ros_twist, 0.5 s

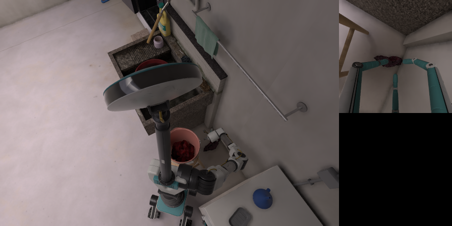R 614 -208 328, 33 4 -94, 59 -79 17, 50, tips 0 -31 200, 27 16 199, -27 15 200. Base. Camera -56 -149 2230, 39 19 -90, 27 -96 -9

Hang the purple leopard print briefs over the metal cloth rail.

twist: {linear: {x: -0.002, y: -0.001, z: -0.093}, angular: {x: 0.00, y: 0.00, z: 0.00}}
gripper: {position: 0.050}
thumb: {thumb_x: 0.000, thumb_y: 0.000, thumb_z: 0.000}
index: {index_x: 0.000, index_y: 0.000, index_z: 0.000}
middle: {middle_x: 0.000, middle_y: 0.000, middle_z: 0.000}
cmd_vel: {linear: {x: 0.000, y: 0.000}, angular: {z: 0.000}}
